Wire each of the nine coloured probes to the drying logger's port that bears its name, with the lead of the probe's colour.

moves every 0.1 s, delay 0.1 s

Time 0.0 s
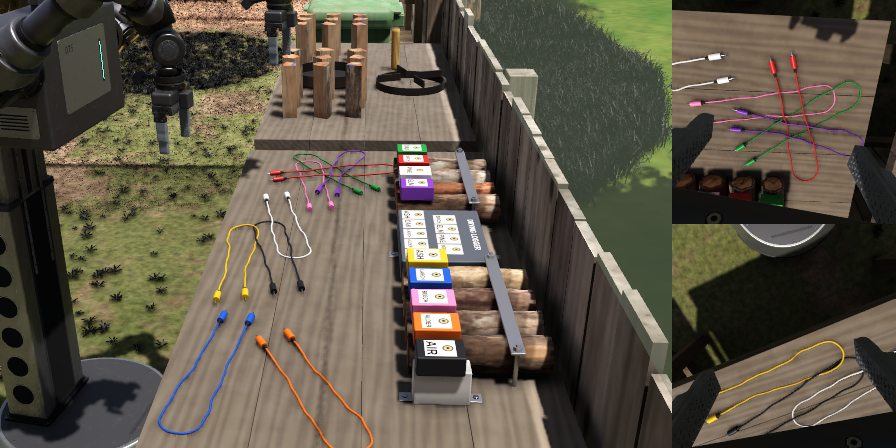C524 R408653692500600500522500598110e393549641 L461628792500600500521500598110e415552834

hold
R500498500 L500498500
R500493500e500493500 L500493500e500493500
R500486500e500486500 L500486500e500485500
R499479500e500479500 L499478500e500479500
R499474500e498476499 L499474500e499476499
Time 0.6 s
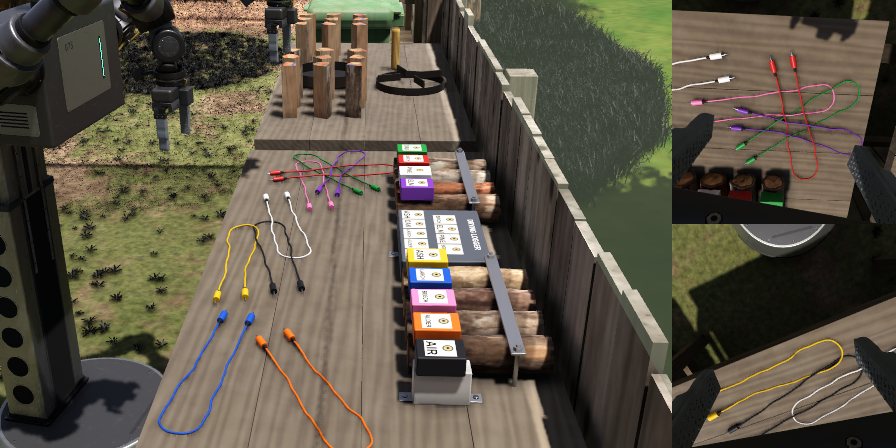C524 R408649693500600500522500598110e393544641 L461624792500600500521500598110e415547834

R499471500e497474499 L499471500e498475499
R500474500e498476499 L500475500e499476499
R500478500e500478500 L500478500e500478500
R501479500e501478500 L500479500e500478500
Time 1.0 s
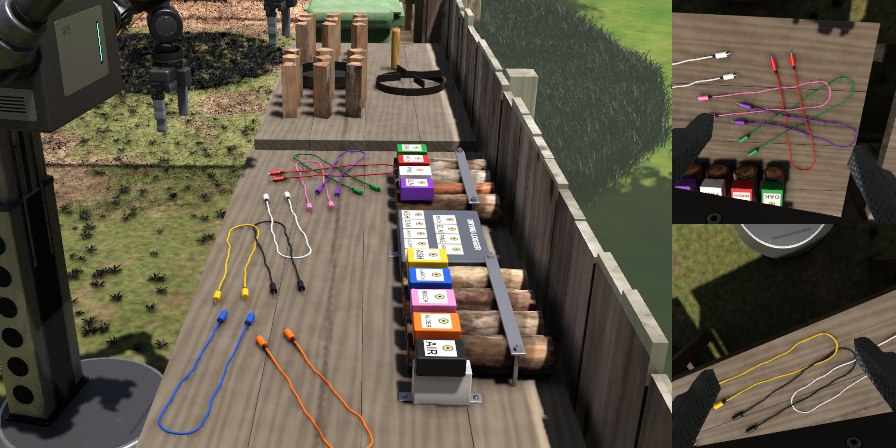C524 R407638693500600500521500598110e392534641 L461614792500600500521500598110e415537833

R500479500e501478500 L500479500e500478500
R500479500e501478500 L500479500e501478500
R499478499e500478500 L499478500e501478500
R500478499e500478500 L499478500e500478500
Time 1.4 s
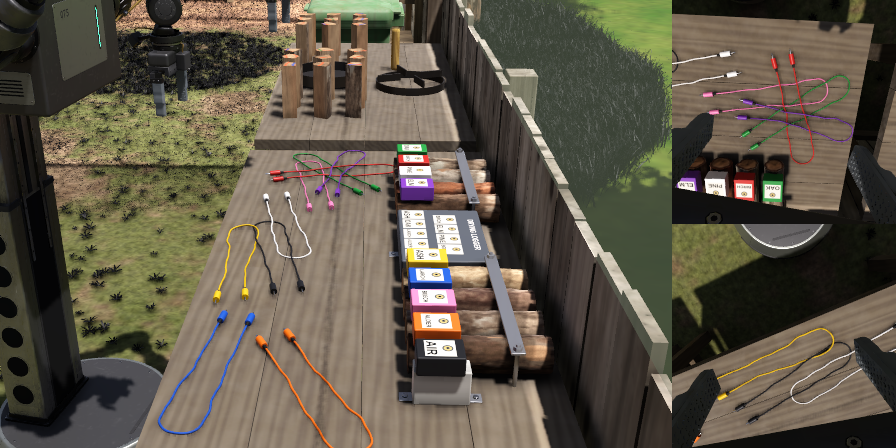C524 R408629693500600500522500598110e393525641 L461605792500600500521500598110e415528834

R500478500e500478500 L500478500e500478500
R500478500e500478500 L500478500e500478500
R500481500e502480501 L500480499e501480501
R500487500e504484501 L500486500e502484502
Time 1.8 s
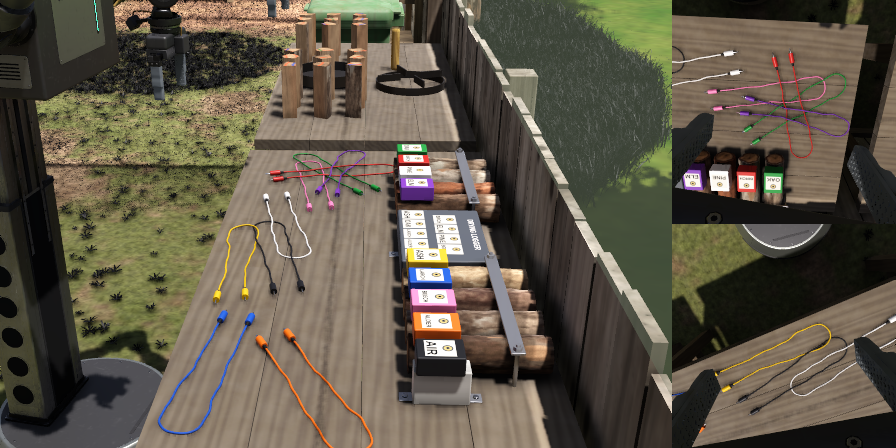C524 R408620692500600500522500598110e393517641 L461596792500600500521500598110e415519834

hold
hold
R500500500
hold
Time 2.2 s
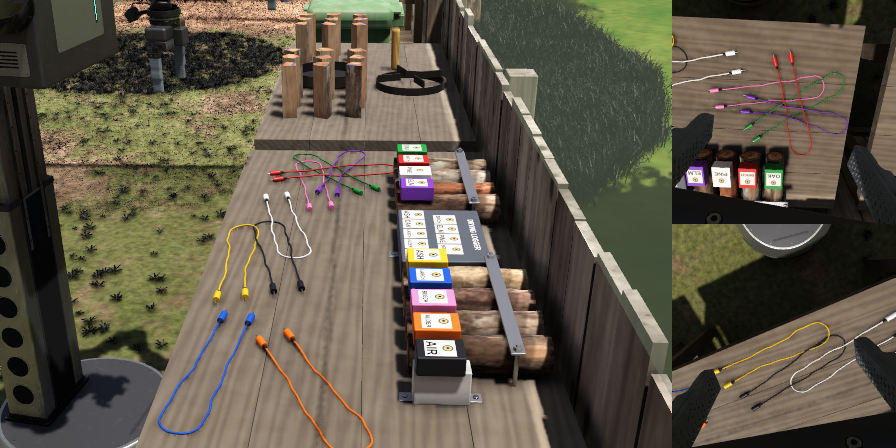C524 R408618693500600500521500598110e394515641 L461594792500600500521500598110e415517834

hold
L499499499
B500500497
B500500488
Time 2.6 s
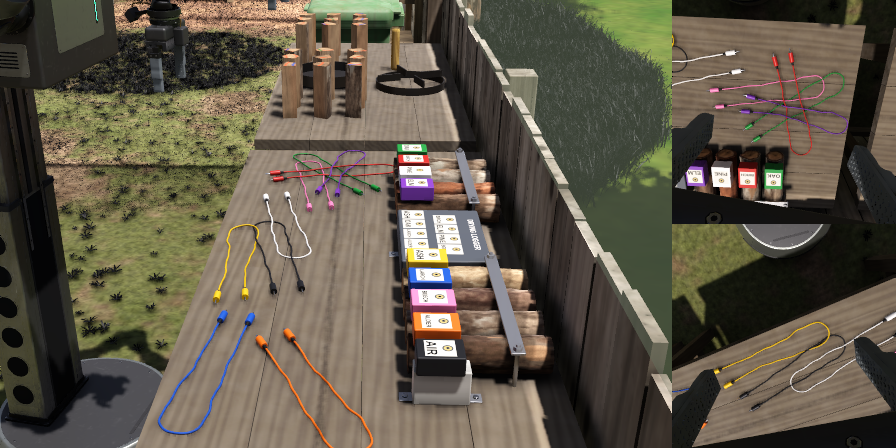C524 R407618692500600500522500598110e393515641 L461593792500600500521500598110e415517834

B500500474
B500500461
R499500497 L500499496 B500500449
B500500439
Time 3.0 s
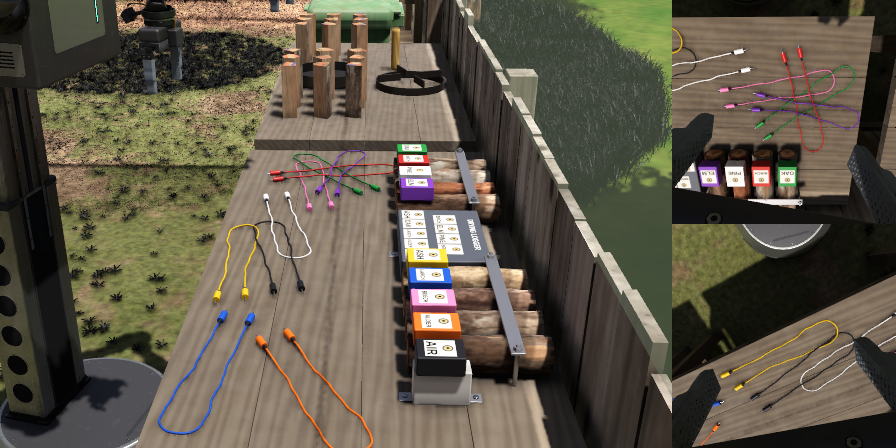C524 R404618686500600500530500595110e383515634 L465594780500600500530500595110e426517823

B500500431
R499499498 L499499498 B500500428
B500500424
B500500425
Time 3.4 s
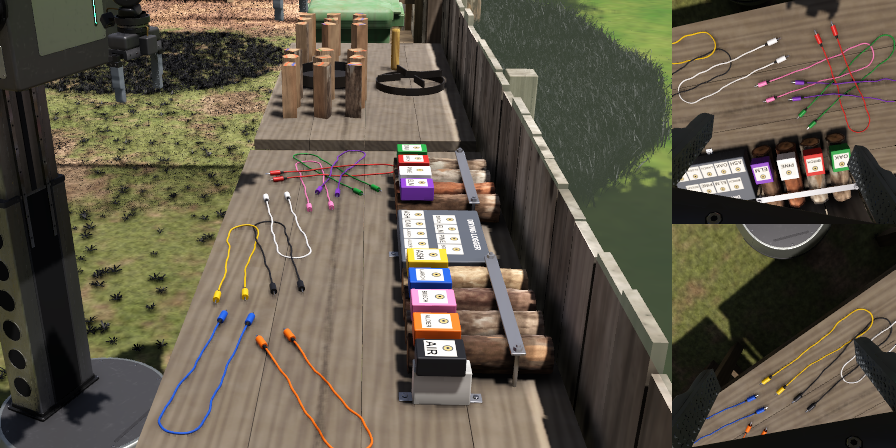C524 R392618668500600500549500587110e360515622 L472594748500600500549500587110e442517798

B500500427
B500500431
B500500438
R500500501 L500500501 B500500448
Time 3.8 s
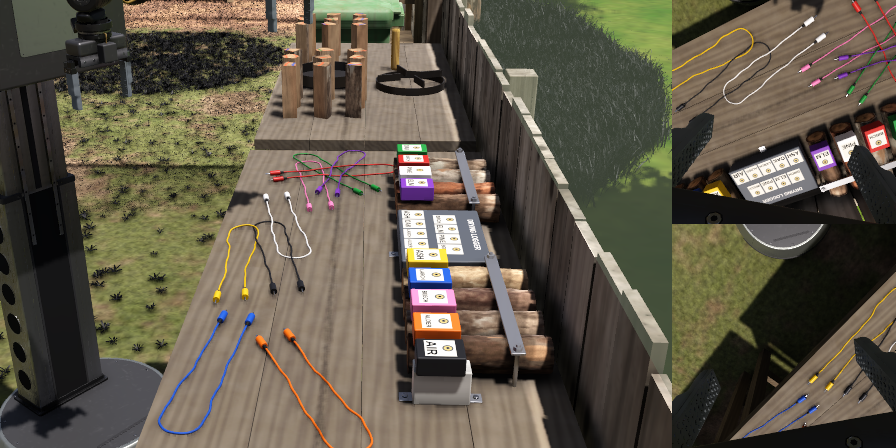C524 R376618654500600500567500575110e336515616 L471593715500600500566500575110e453517771

B500500461
L501500503 B500500473
R502499503 B500500486
L502500504 B503500496
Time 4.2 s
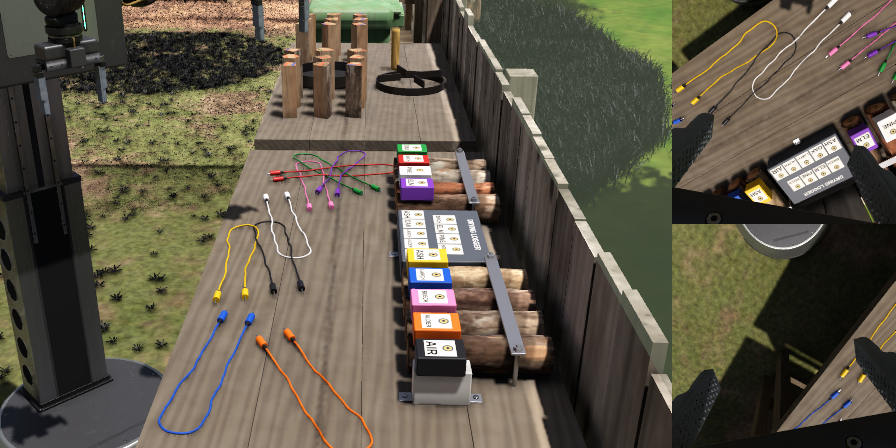C524 R367618648500600500574500567110e326515615 L468593698500600500574500567110e456517759

B510500500
B520500500
B531500500
B540500499
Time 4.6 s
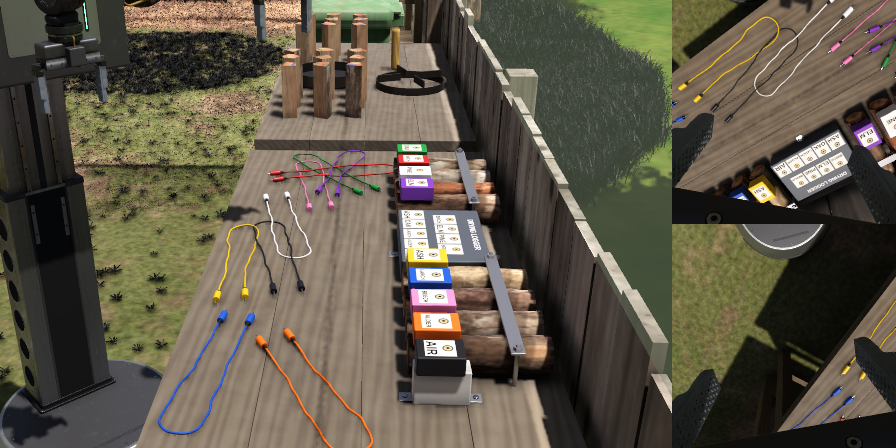C524 R371617646500600499574500567110e331515610 L472593696500600499574500567110e461517754

L503502494 B549500499
B555500499
B559500499
B563500498
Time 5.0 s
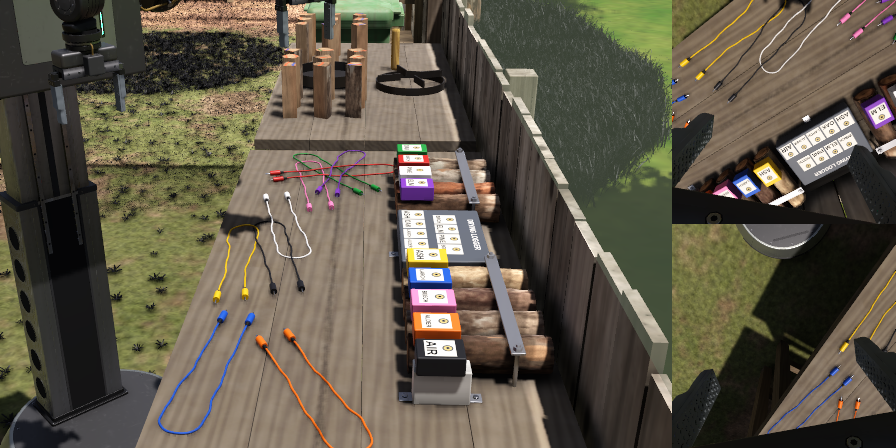C524 R386618628500600500575500567110e346515592 L487593678500600500574500567110e477517736

B565500498
B566500498
B565500498
B561500498
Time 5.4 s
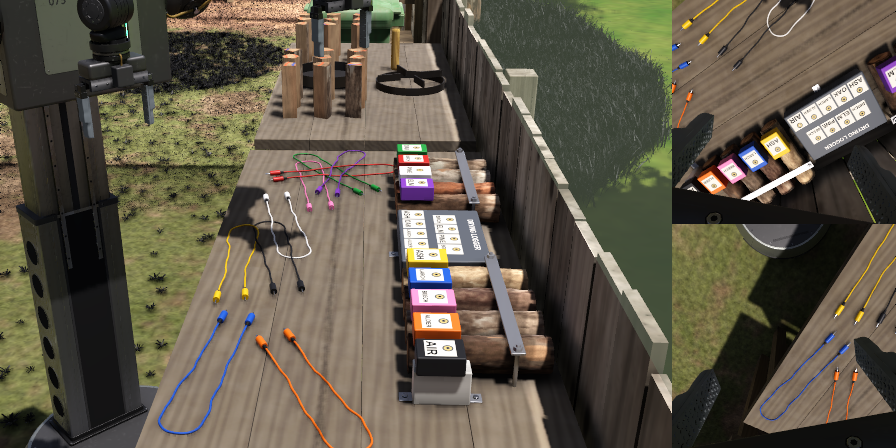C524 R404618607500600500575500566110e365515571 L506593656500600500575500566110e496517714

B556500498
B551500499
B543500499
B534500499
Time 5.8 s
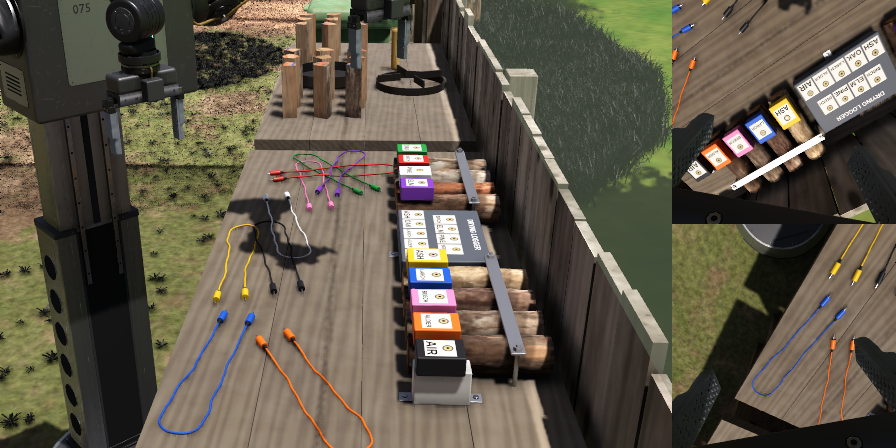C524 R420618588500600500575500566110e379515554 L522594637500600500575500566110e511517697

B524500499
B514500500
B504500502
B500500509
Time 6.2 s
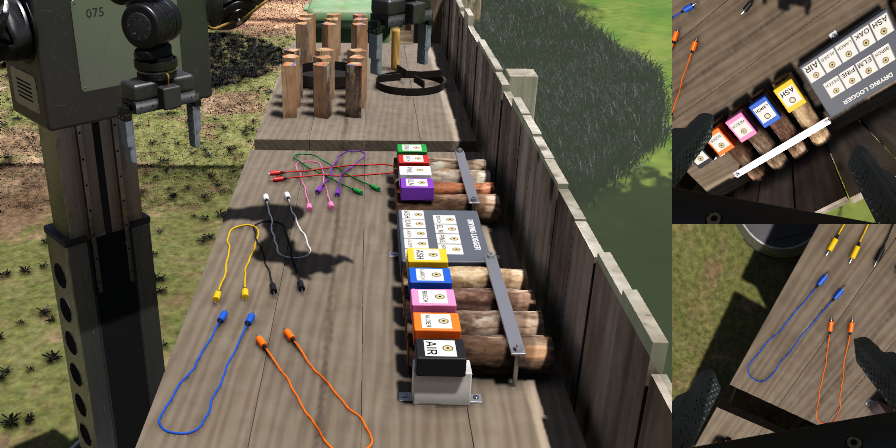C524 R426618581500600500575500566110e383515549 L528594629500600500575500566110e515517691

B499500520
B500500532
R503501500 L503501501 B500500542
B500500552
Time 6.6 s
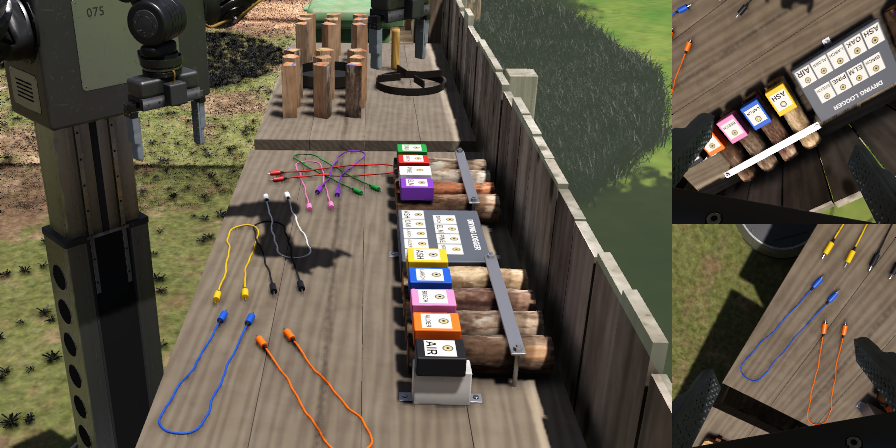C524 R430618586500600500571500571110e393515550 L528593641500600500571500571110e513517703

B500500561
R500499502 L499500503 B500500568
B500500572
L498499502 B500500575
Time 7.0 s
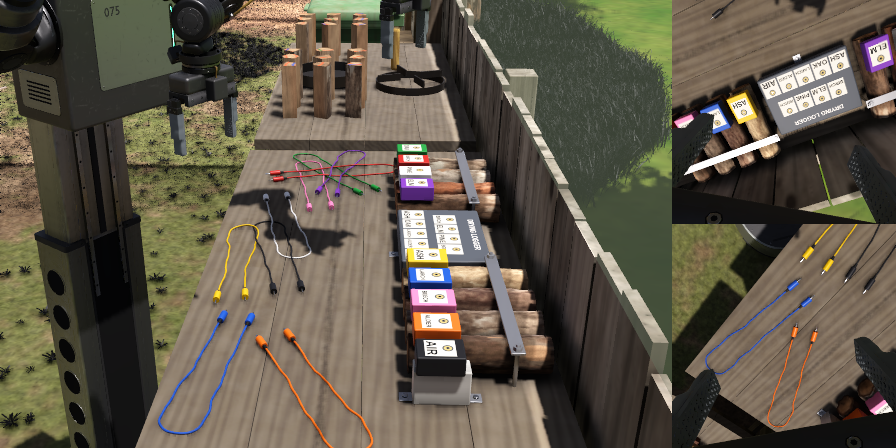C524 R446618597500600500556500583110e416515555 L531594670500600500556500583110e503517729

B500500578
B500500580
R500500500 B500500578
B500500574
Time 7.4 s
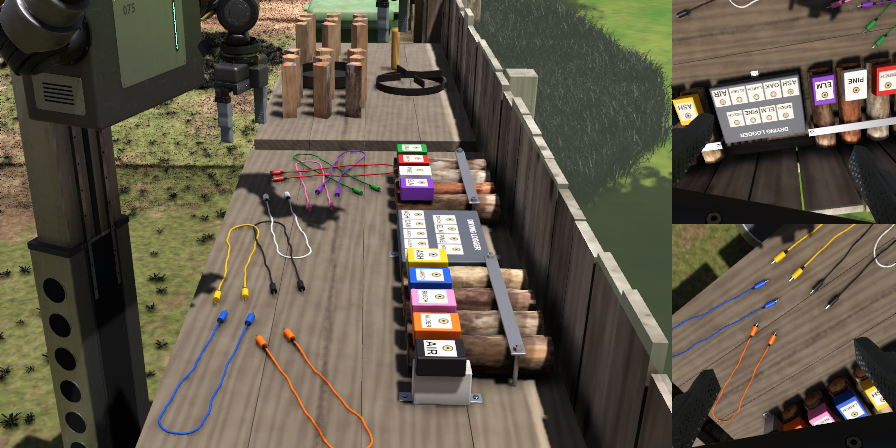C524 R460618614500600500535500594110e441515567 L526594705500600500535500594110e485517757

B500500569
B500500563
B500500555
B500500544
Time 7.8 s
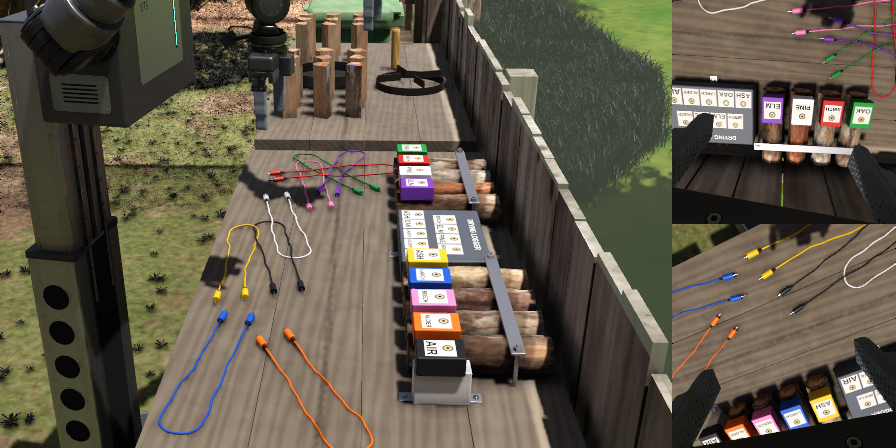C524 R469618632500600500516500599110e459515581 L515593735500600500516500599110e466517775

B500500535
R500500497 L501500497 B500500524
B500500512
R499500498 L501499497
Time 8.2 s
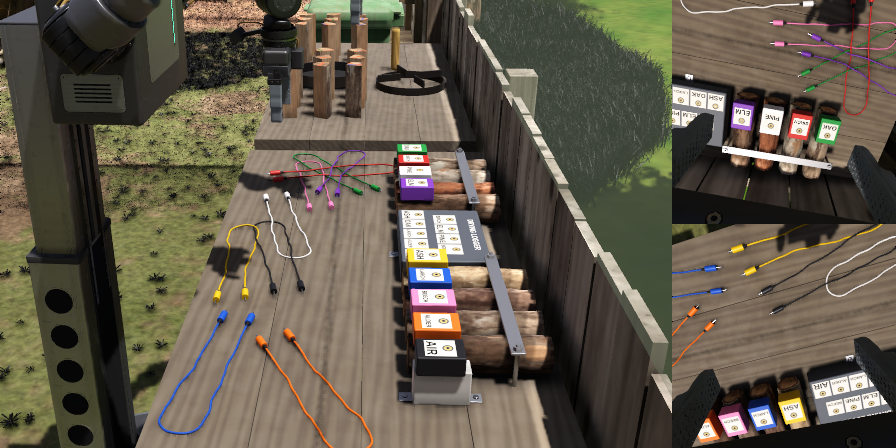C524 R471618641500600500507500600110e465515588 L509594747500600500506500600110e457517781

hold
hold
hold
hold
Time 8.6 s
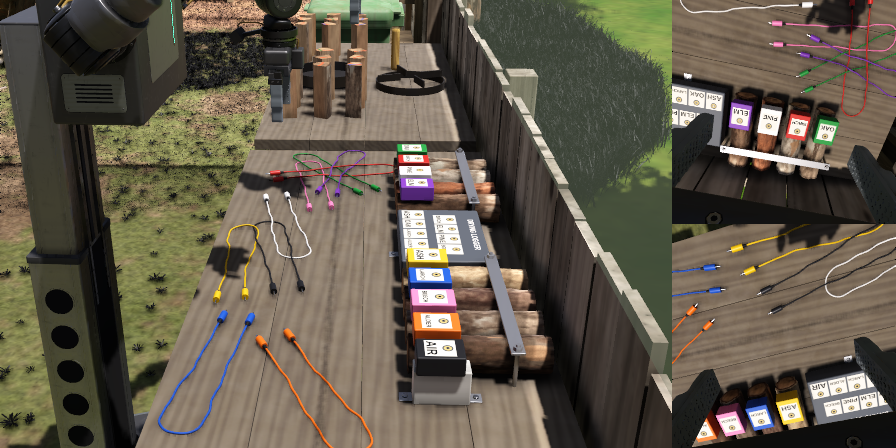C524 R471618640500600500506500600110e465515587 L509593746500600500506500600110e457517781

hold
R500500501
R501501502502502500500
R502502506505505500500e506510490
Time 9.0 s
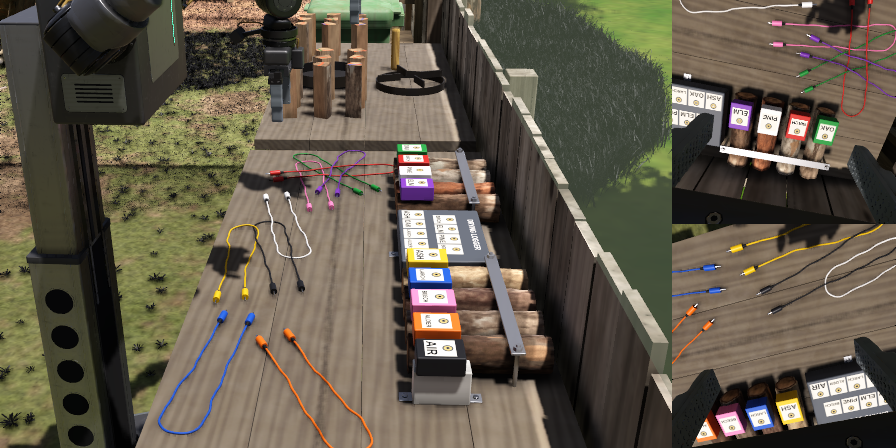C524 R471618641500600500507500600110e466515587 L509593747500600500506500600110e457517781

R503504511509509501500e509517483
R506505515513512501500e511524478
R508505518516516502500e513531471
R511504520519521502500e513539466
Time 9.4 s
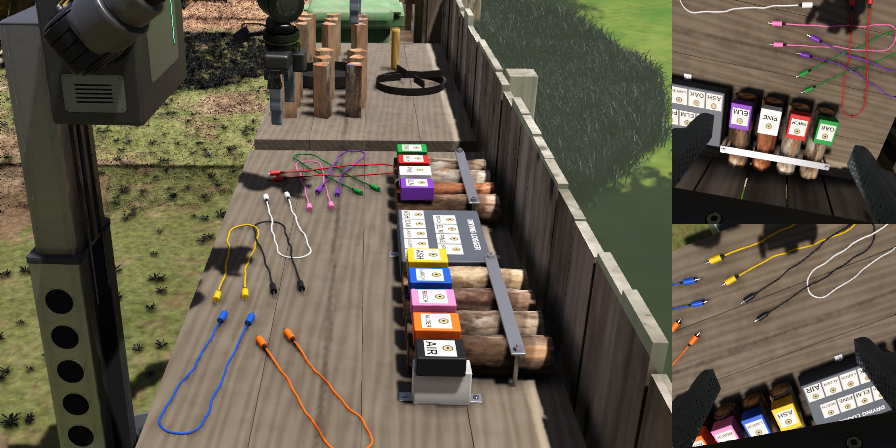C524 R473619646500599514520486597110e470524579 L509593747500600500506500600110e457517781

R516503518520526504500e511545462
R521502515522530505500e508552457
R526501509524535507500e503557454
R532502501524539508500e497561451
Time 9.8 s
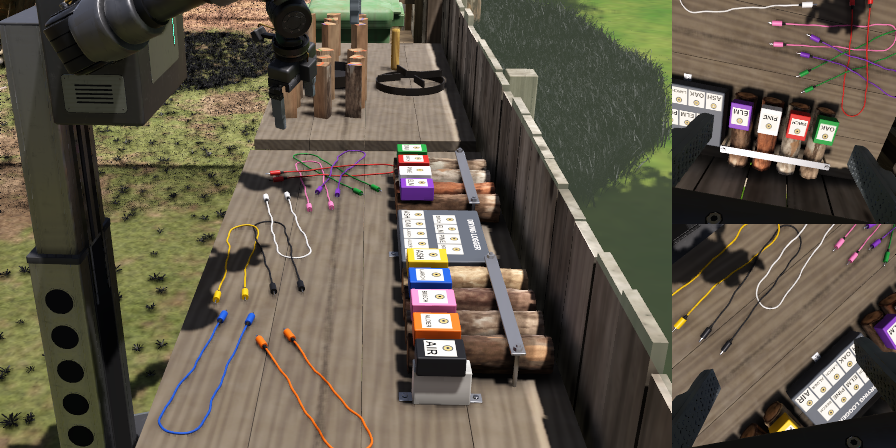C524 R480621653505591541555463575110e473544562 L509593747500600500506500600110e457517781

R537504490524542510500e489563452
R540507478523545511500e481564451
R542510465522547512500e473562452
R541515453520548512500e467557456
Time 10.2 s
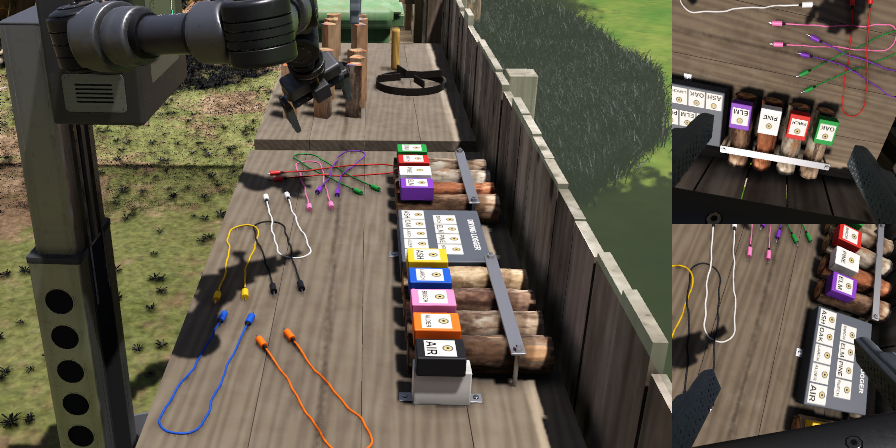C524 R496623647524576560590459516110e467569543 L509593747500600500506500600110e457517781

R538519441518548511500e461550460
R532524431516548511500e456543461
R525525425514545509500e453535466
R517526423512543508500e453529470
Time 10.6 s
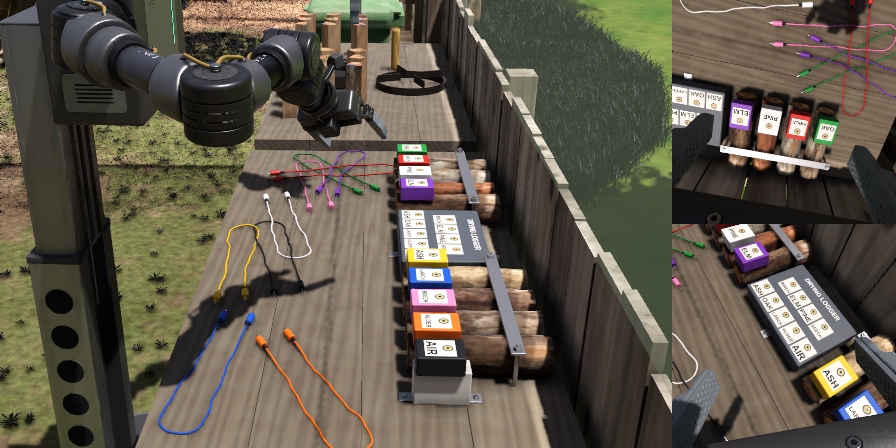C524 R510631622551568552582478447110e449587527 L509593747500600500506500600110e457517781

R510523423510540506500e455521475
R504521427507536505500e460514479
R499518434505531504500e465509483
R496514443503525503500e470504486
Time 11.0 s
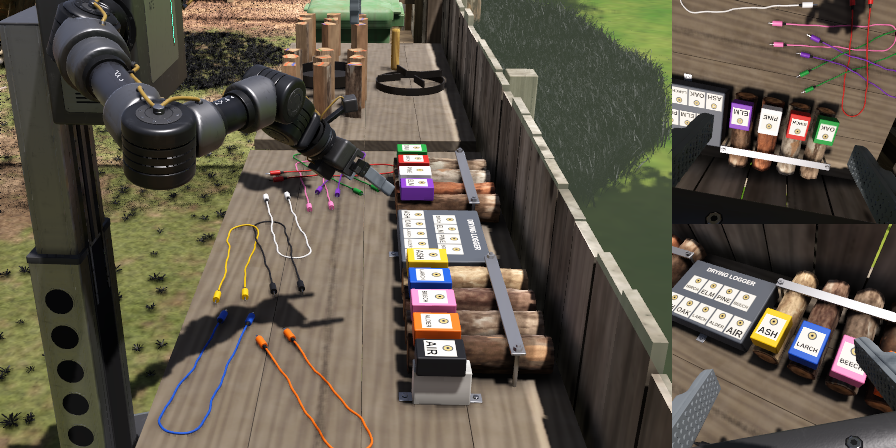C524 R514640592568568528544494410110e433594518 L509593747500600500506500600110e457517781

R495511453502520501500e475502490
R496507466501515500500e482501492
R497504479501509500500e489499496
Re495500498
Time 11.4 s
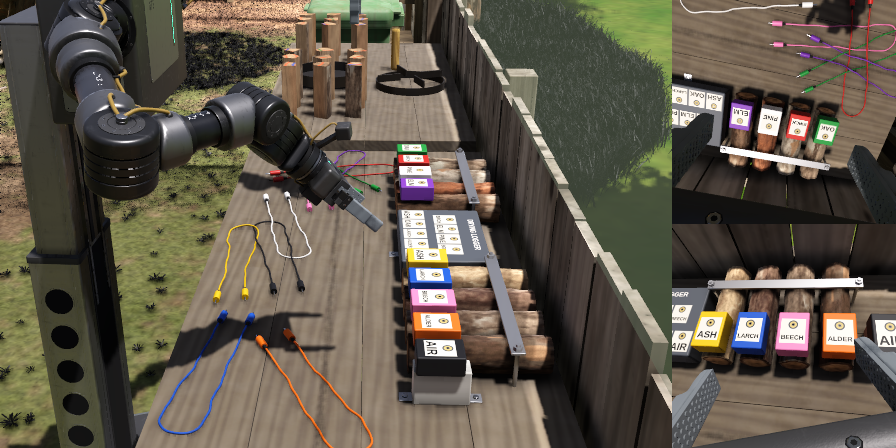C524 R512644574572569512519497402110e424594514 L509593747500600500506500600110e457517781

R500500498500501500500
R500500501
hold
hold
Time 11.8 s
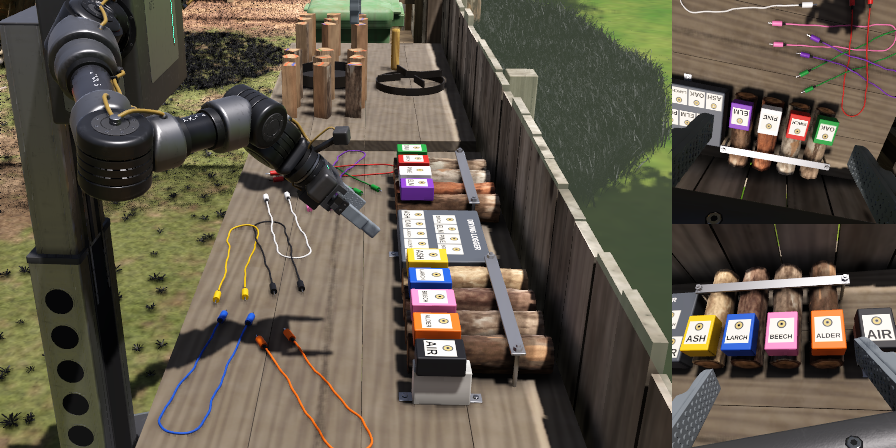C524 R512645573572569511517498401110e424594514 L509593747500600500506500600110e457517781

hold
hold
L500499501
L500498504
L499497509500500499500
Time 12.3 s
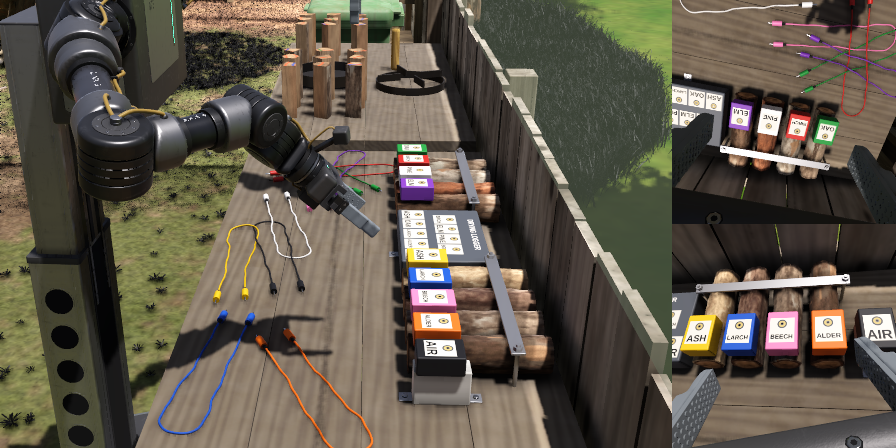C524 R512645573572569511517498401110e424594514 L509593747500600500506500600110e457517781

L498496515500501498500
L496494520499502497500
L495492525499502496500e480497517
L494492530499502496500e475496519
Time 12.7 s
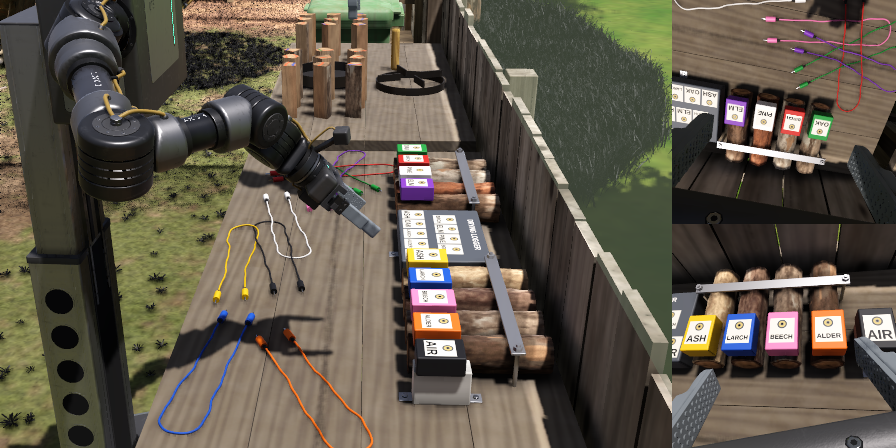C524 R512645573572569511517498401110e424594514 L508591755504600499508501600110e452517787

L492492534499502495500e472499522
L490493536498503495500e469503525
L488495537498504495500e467505527
L485498539497505494500e465509528
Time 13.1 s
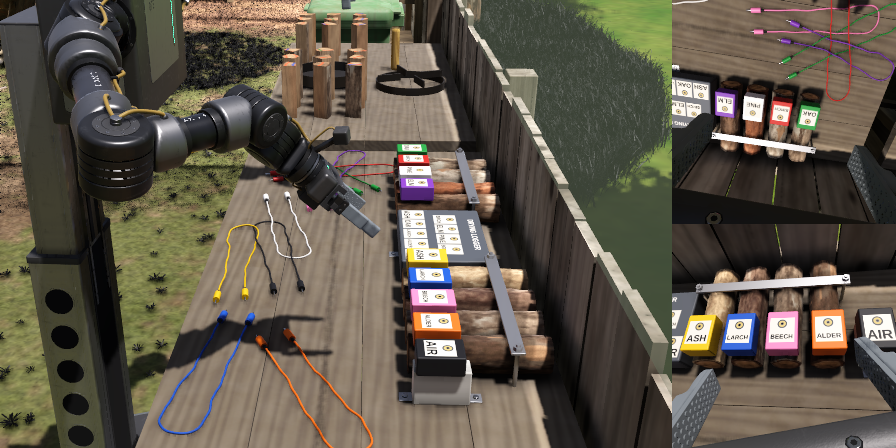C524 R512645573572569511517498401110e424594514 L504588769511599496513503599110e440517796

L483501538497506494500e463514530
L481506536496507494500e462519530
L481510533495508493500e463524530
L482515527495510493500e464530529
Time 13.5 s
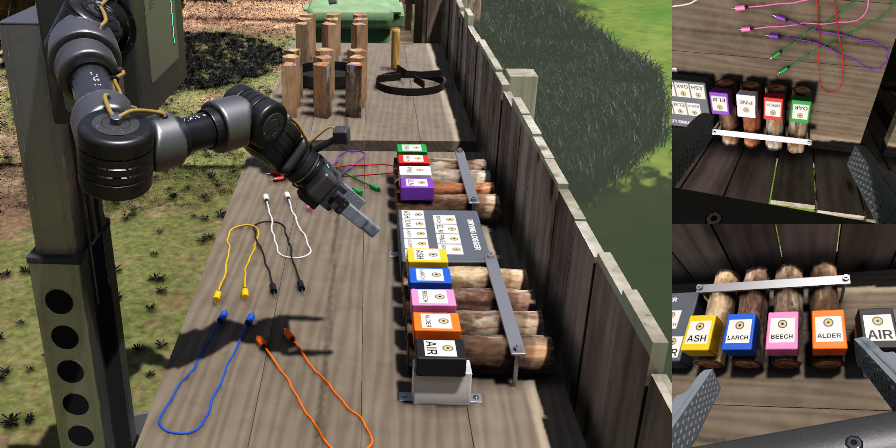C524 R512644573572569511517498402110e424594514 L497590783519598489522507597110e424525809

L483520521494512492500e468536527
L486526513494515492500e470542526
L490531505495518490500e477547523
L495535499497523488500e482551520
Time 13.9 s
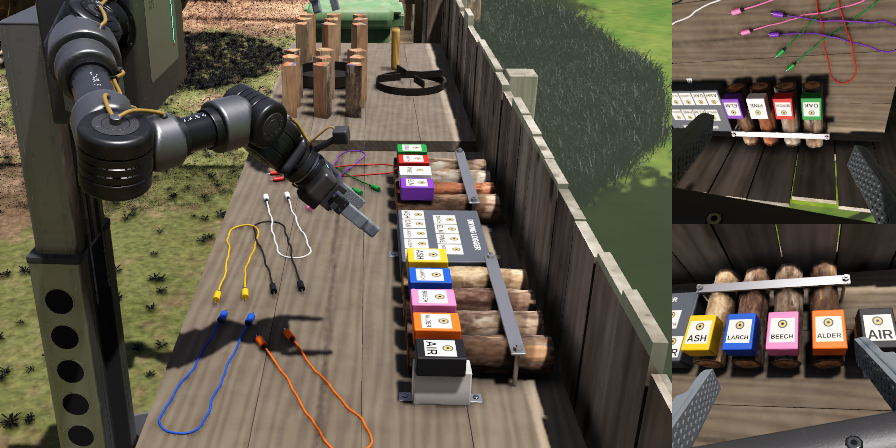C524 R512644573572569511517498402110e424594514 L491600789527593476543511590110e412542819

L502540492501529485500e492553515
L509542488506533483500e499550511
L513541486511535481500e503544507
L516537485515535480500e507536503
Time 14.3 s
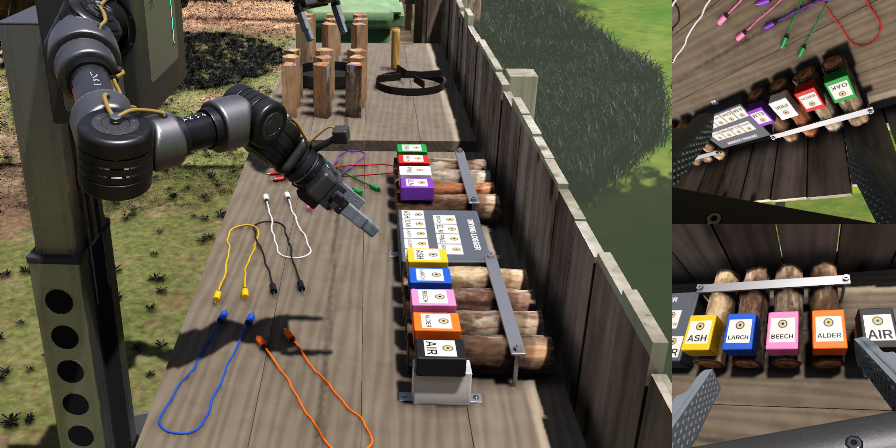C524 R512644573572569511517497401110e424594514 L493617786535588467578492562110e410562824

L517534484518536480500e510533501
L516531485521535480500e511529500
Re500500500 L516528484522534480500e512526499
L516526483522533481500e513523498
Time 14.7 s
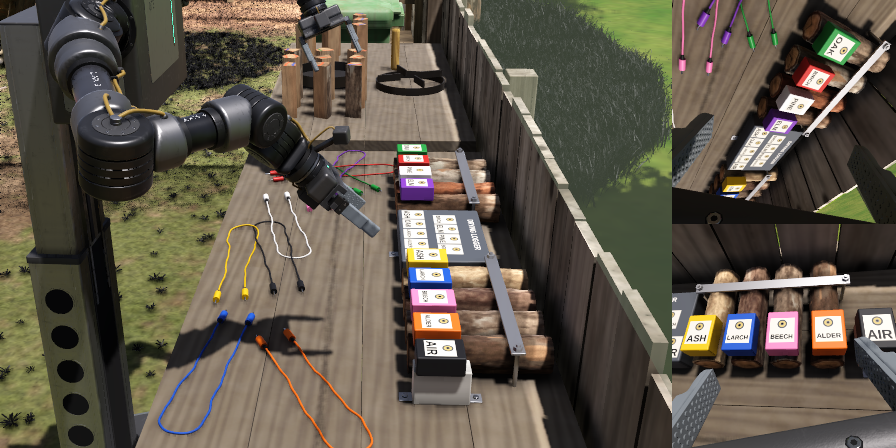C524 R512644573572569511517497401110e424594514 L500630779544585472590458512110e415574825

L517522481523533482500e515520497
L516521480524532483500e516518496
L515517478524531484500e517518495
L514516477524531484500e516519494
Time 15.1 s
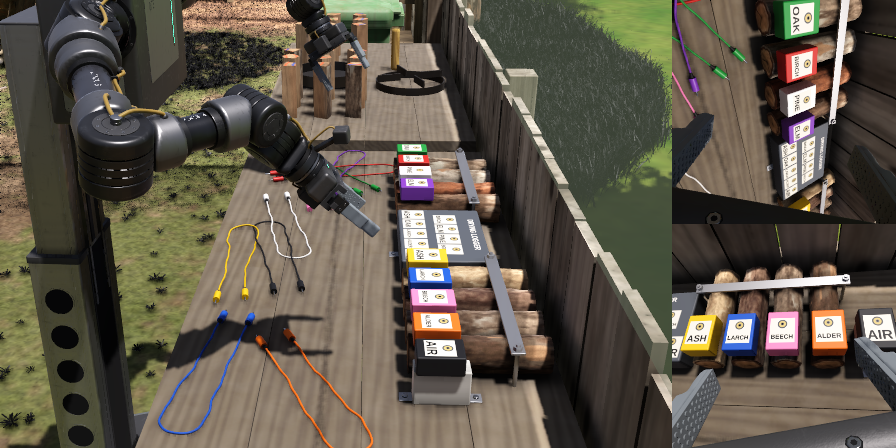C524 R512645573572569511517497401110e424594514 L507639771552582477570443457110e421583823

L513512477523529485500e516515494
L511510477523527486500e516512495
L510507478522525487500e517511493
L509506478522524488500e517510493
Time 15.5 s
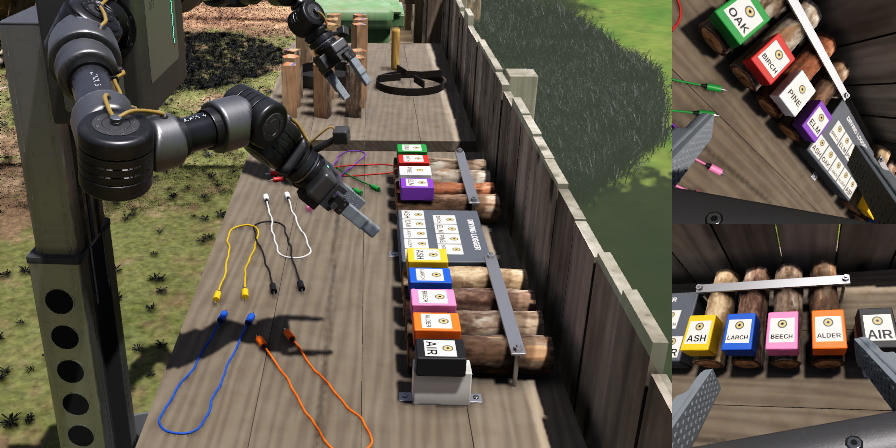C524 R512645573572569511517497401110e424594514 L512643762560578481535453419110e428588820

L508505479521522489500e516508494
L507503481519521490500e514507493
L506502482518519491500e513506495
L505501484516516491500e511505494
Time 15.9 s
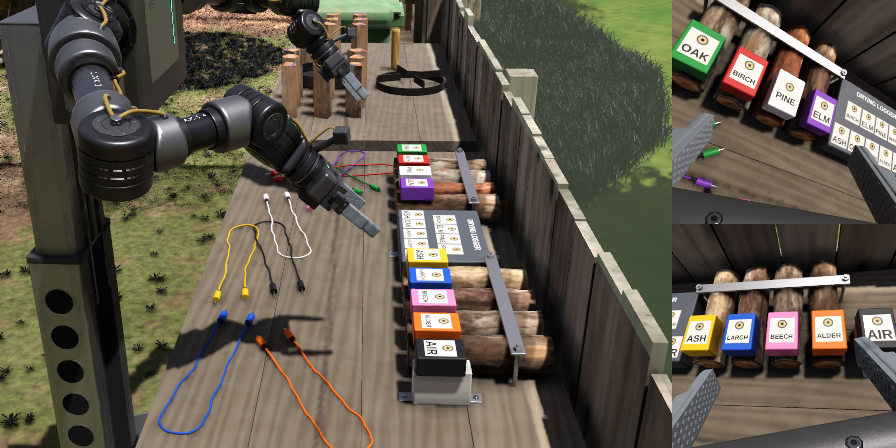C524 R512645573572569511517497401110e424594514 L515644754565574483503476403110e434591817

L504501486514514492500e509504495
L503500488513512494500e510504495
L502500490511510495500e509502495
L502500492509508496500e507501497
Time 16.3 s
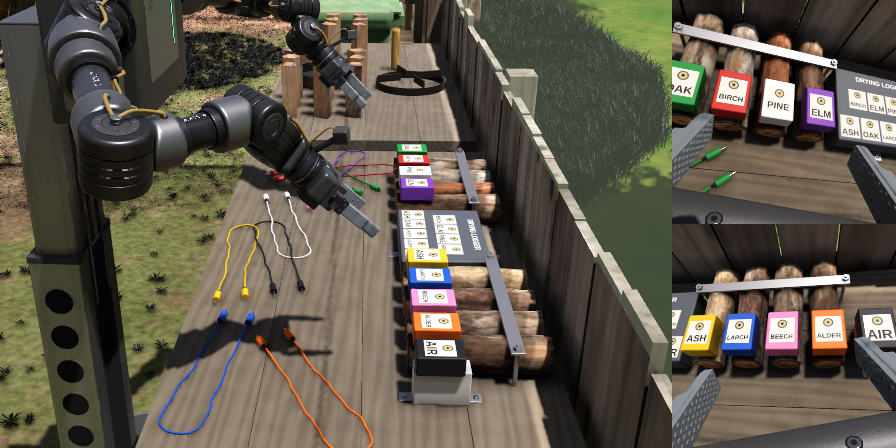C524 R512645573572569511517497401110e424594514 L516645749569570485484495401110e438593815

L502499494507506497500e505501499
L501499496504504498500e503501498
L500500498502502499500e501500500
hold
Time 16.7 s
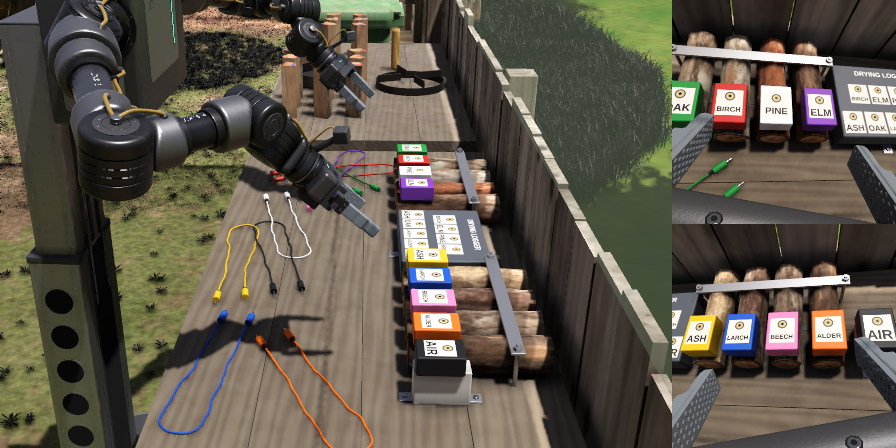C524 R512645573572569511517497401110e424594514 L517645747571569485477502403110e440593815

hold
hold
R494499496501499503460 L493502491497499501460
R488498492503498505460 L486505480493497503460
R483496488506496509460 L475511464487494507460
